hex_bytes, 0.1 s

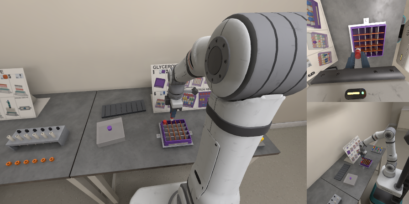R 100 511 461, 1 100 -1, 11 -1 -99, 18. Base. Camera 1439, 0 68 73, 100 0 0

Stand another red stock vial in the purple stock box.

7F27F9809800800800E21800800800
